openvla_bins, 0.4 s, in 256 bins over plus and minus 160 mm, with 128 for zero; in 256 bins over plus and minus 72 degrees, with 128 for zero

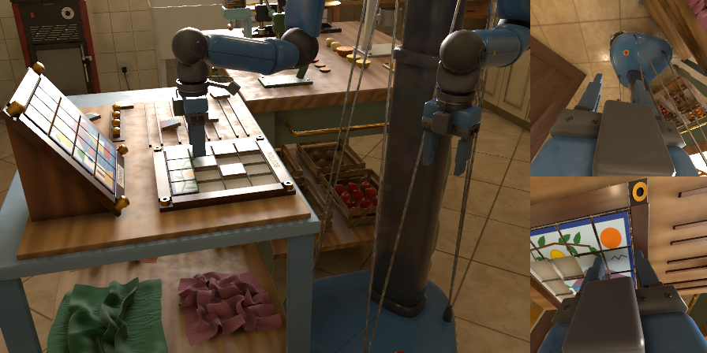R -154 -72 1161, 0 89 46, -25 -45 86, 56. L 357 -27 1019, 2 89 46, -70 -32 63, 56. Base. Camera 1399, -1 -89 -46

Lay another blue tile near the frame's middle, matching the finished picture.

109 102 145 128 128 128 153 128 128 128 128 128 128 153 128 128 128
